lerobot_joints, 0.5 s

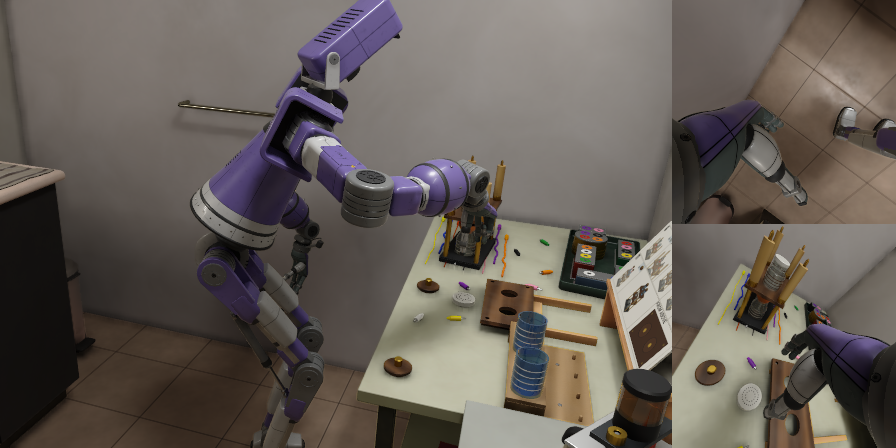R joints 93 71 -69 113 89 -54 -13, 483 -226 926, 0 0 -100, 64 77 0, 83, tips 15 -3 124, 23 95 126, 7 96 125, -10 40 66. L joints -5 24 13 64 43 -59 20, 17 366 485, -53 -61 -59, -30 -52 80, 96, tips 15 12 123, 21 -106 124, 4 -106 125, -13 -107 122. Torso joints 406. Base. Camera 71 -1608 1512, 5 93 -37, 100 -3 5
{"right_j1.pos": 92.6, "right_j2.pos": 71.3, "right_j3.pos": -68.6, "right_j4.pos": 112.9, "right_j5.pos": 89.3, "right_j6.pos": -53.9, "right_j7.pos": -13.1, "right_grip.pos": 87, "right_thumb_x.pos": 14.9, "right_thumb_y.pos": -2.5, "right_thumb_z.pos": 124.3, "right_index_x.pos": 23.4, "right_index_y.pos": 95.4, "right_index_z.pos": 125.6, "right_middle_x.pos": 6.6, "right_middle_y.pos": 95.7, "right_middle_z.pos": 125.1, "right_ring_x.pos": -9.9, "right_ring_y.pos": 40.0, "right_ring_z.pos": 65.7, "left_j1.pos": -4.6, "left_j2.pos": 23.7, "left_j3.pos": 13.4, "left_j4.pos": 63.5, "left_j5.pos": 43.5, "left_j6.pos": -59.0, "left_j7.pos": 19.5, "left_grip.pos": 100, "left_thumb_x.pos": 15.0, "left_thumb_y.pos": 12.0, "left_thumb_z.pos": 123.1, "left_index_x.pos": 21.1, "left_index_y.pos": -105.7, "left_index_z.pos": 124.2, "left_middle_x.pos": 4.0, "left_middle_y.pos": -106.2, "left_middle_z.pos": 125.3, "left_ring_x.pos": -12.5, "left_ring_y.pos": -106.9, "left_ring_z.pos": 121.5, "t1.pos": 405.7, "forward.pos": 0.0, "left.pos": 0.0, "turn_left.pos": 0.0}

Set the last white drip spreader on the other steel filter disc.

{"right_j1.pos": 83.9, "right_j2.pos": 68.0, "right_j3.pos": -75.3, "right_j4.pos": 106.9, "right_j5.pos": 83.0, "right_j6.pos": -41.0, "right_j7.pos": -17.0, "right_grip.pos": 87, "right_thumb_x.pos": 14.8, "right_thumb_y.pos": -2.5, "right_thumb_z.pos": 124.2, "right_index_x.pos": 23.3, "right_index_y.pos": 95.4, "right_index_z.pos": 125.6, "right_middle_x.pos": 6.6, "right_middle_y.pos": 95.7, "right_middle_z.pos": 125.4, "right_ring_x.pos": -9.9, "right_ring_y.pos": 40.0, "right_ring_z.pos": 65.8, "left_j1.pos": -4.7, "left_j2.pos": 23.7, "left_j3.pos": 13.4, "left_j4.pos": 63.7, "left_j5.pos": 43.5, "left_j6.pos": -59.1, "left_j7.pos": 19.6, "left_grip.pos": 100, "left_thumb_x.pos": 15.0, "left_thumb_y.pos": 12.0, "left_thumb_z.pos": 123.1, "left_index_x.pos": 21.1, "left_index_y.pos": -105.7, "left_index_z.pos": 124.2, "left_middle_x.pos": 4.0, "left_middle_y.pos": -106.2, "left_middle_z.pos": 125.3, "left_ring_x.pos": -12.5, "left_ring_y.pos": -106.9, "left_ring_z.pos": 121.5, "t1.pos": 405.2, "forward.pos": 0.1, "left.pos": 0.0, "turn_left.pos": 0.0}
